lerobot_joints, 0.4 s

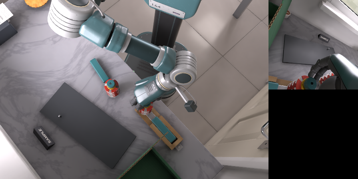R joints 119 2 -106 107 -88 98 -36, 431 84 138, 0 1 -100, 71 -71 -1, 28, tips 15 26 124, 24 69 125, 6 69 125, -10 42 56, -22 41 51. Torso joints 635. Camera 609 119 981, -23 -11 -97, -40 92 -1
{"j1.pos": 118.5, "j2.pos": 1.7, "j3.pos": -106.3, "j4.pos": 107.1, "j5.pos": -87.6, "j6.pos": 98.3, "j7.pos": -35.8, "grip.pos": 29, "thumb_x.pos": 14.9, "thumb_y.pos": 25.8, "thumb_z.pos": 124.3, "index_x.pos": 23.9, "index_y.pos": 68.8, "index_z.pos": 124.7, "middle_x.pos": 5.6, "middle_y.pos": 68.6, "middle_z.pos": 124.9, "ring_x.pos": -10.1, "ring_y.pos": 42.1, "ring_z.pos": 55.8, "little_x.pos": -22.1, "little_y.pos": 41.4, "little_z.pos": 50.7, "t1.pos": 634.6}

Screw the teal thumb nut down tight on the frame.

{"j1.pos": 116.0, "j2.pos": 18.1, "j3.pos": -104.7, "j4.pos": 122.9, "j5.pos": -109.5, "j6.pos": 76.2, "j7.pos": -77.5, "grip.pos": 35, "thumb_x.pos": 14.9, "thumb_y.pos": 22.6, "thumb_z.pos": 124.3, "index_x.pos": 23.9, "index_y.pos": 71.2, "index_z.pos": 124.6, "middle_x.pos": 5.6, "middle_y.pos": 71.0, "middle_z.pos": 124.9, "ring_x.pos": -10.1, "ring_y.pos": 40.9, "ring_z.pos": 61.0, "little_x.pos": -21.6, "little_y.pos": 39.8, "little_z.pos": 55.4, "t1.pos": 636.4}
